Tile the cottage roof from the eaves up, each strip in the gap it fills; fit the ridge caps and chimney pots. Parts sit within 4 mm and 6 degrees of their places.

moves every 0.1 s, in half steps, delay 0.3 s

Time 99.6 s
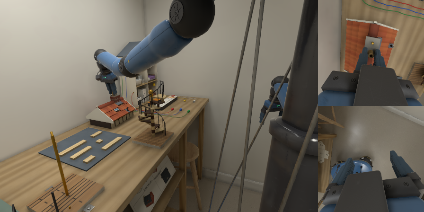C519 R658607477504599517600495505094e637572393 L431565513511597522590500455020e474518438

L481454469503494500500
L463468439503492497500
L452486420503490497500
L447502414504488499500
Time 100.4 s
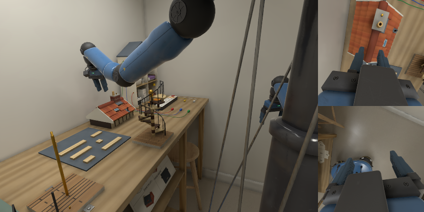C519 R657607477504599517600495505094e637572393 L420556494510596527593500464036e470526429

L449528417506484498500
L448532416506484500500
L449538417506484500500
L450540421507482499500
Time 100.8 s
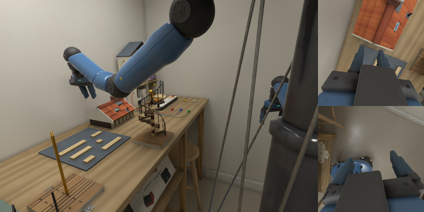C519 R658607477504599517600495505094e637572393 L409561475508594532597500476036e466534416

L450542421506482498500
L450544421504484499500
L452546423506486500500
L454548423506486500500
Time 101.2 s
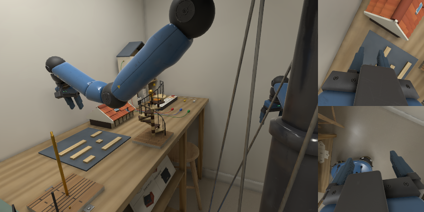C519 R657607477504599517600495505094e637572393 L397570457504592538599500490036e464540404

L454550426504486502500
L457550432504488502500
L467546447503492500500
L479538463501494502500
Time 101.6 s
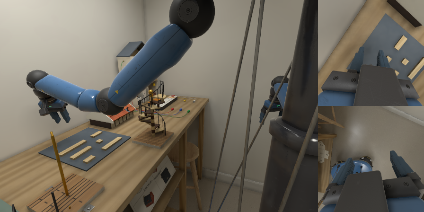C519 R657607477504599517600495505094e637572393 L387580440500591542600500501036e462543394

L489522481
hold
hold
hold
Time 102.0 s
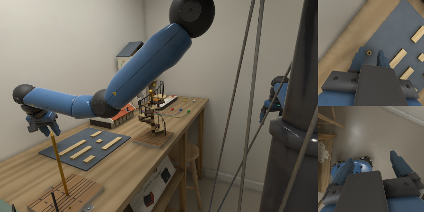C519 R657607477504599517600495505094e637572393 L380590429497590544600500507036e460543387

L501524502
L501546502
L501548502
L500538500
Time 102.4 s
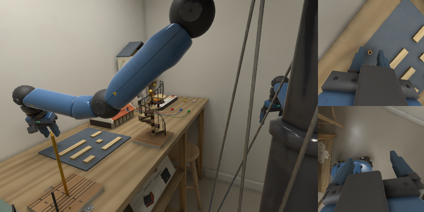C519 R658607477504599517600495505094e637572393 L380590429497590544600501507036e460543387

L502522499
L502510499502498499464
hold
L500502500500500500500
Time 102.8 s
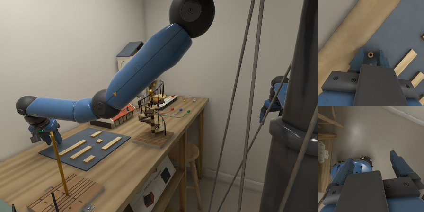C519 R657607477504599517600495505094e637572393 L381600429497590544600500506036e460543387

hold
hold
hold
hold
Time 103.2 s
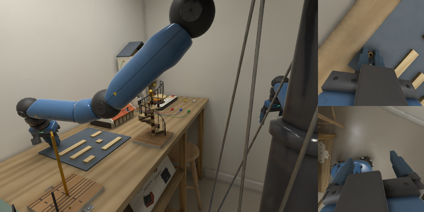C519 R657607477504599517600495505094e637572393 L381601429497590544600500507013e460543387

hold
L500476500
L503450503
L514434522500504500500
L528430545500508500500
L537434561499510498500
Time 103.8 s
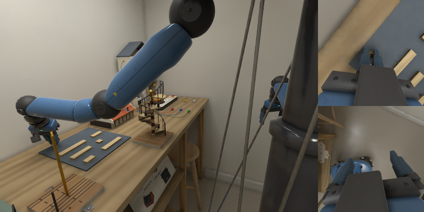C519 R657607477504599517600495505094e637572393 L381598429497590544600500507012e461543387

L542440570499512498500
L544442575500514500500
L547444576502514499500
L547448576502514499500
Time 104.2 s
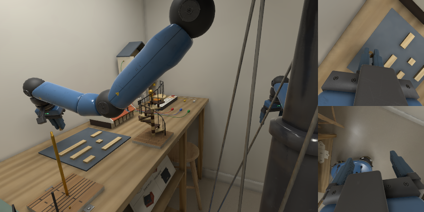C519 R658607477504599517600495505094e637572393 L387583440500590543600500501012e462544391

L548450577502514499500
L547452578500516500500
L548456580500516500500
L550460581500516500500
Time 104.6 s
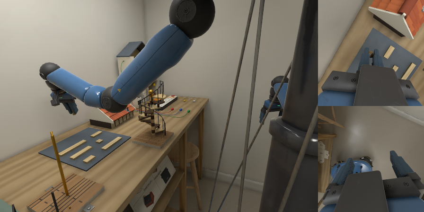C519 R657607477504599517600495505094e637572393 L397571457504590543600500490012e464543399

L550460581502516499500
L551464583502514499500
L551468583500514500500
L552470584500516500500
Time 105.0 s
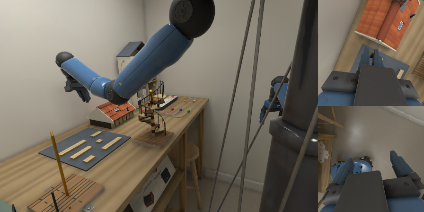C519 R657607477504599517600495505094e637572393 L408561475510590542598500478012e465539410

L552474584500514500500
L553480586501512502500
L553486586503512500500
L549498584502512499500
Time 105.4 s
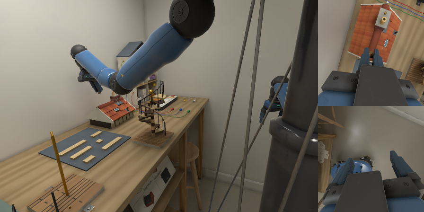C519 R657607477504599517600495505094e637572393 L419554494515590541594499467012e467532421

L547512578500510500500
L534528555500508500500
L519536531
L508524512501502502500
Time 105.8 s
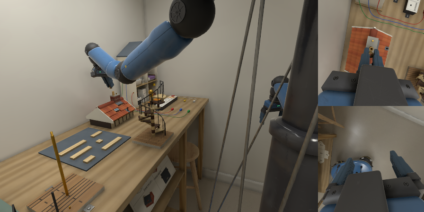C519 R658607477504599517600495505094e637572393 L431553513519590540591499458012e471524432

hold
hold
L499498498
hold
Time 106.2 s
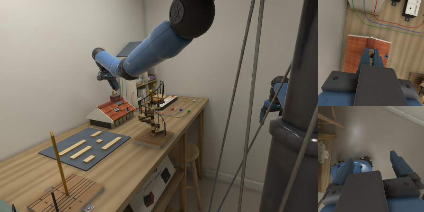C519 R657607477504599517600495505094e637572393 L435559520520590539590500455012e474520436

L500500500
L499510498
L499518498500500497500
L499520498
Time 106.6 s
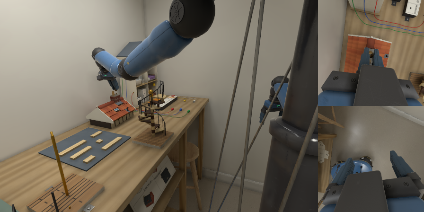C519 R658607477504599517600495505094e637572393 L435559520519590539590500455012e474521436

L500516500
L500514500
L500510500
hold
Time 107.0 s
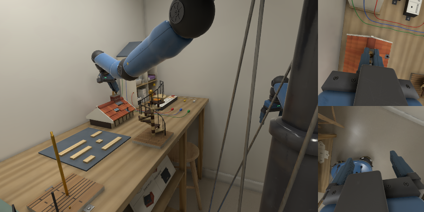C519 R657607477504599517600495505094e637572393 L434563520521590539590499455012e473521436

hold
hold
L500502500500500500510
L500502500500500500507
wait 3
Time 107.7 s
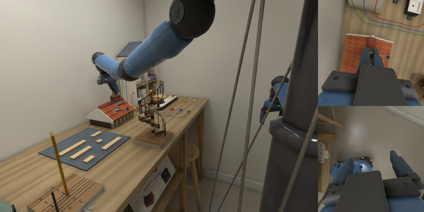C519 R658607477504599517600495505094e637572393 L435564520521590539590499455012e474521436

hold
hold
hold
hold
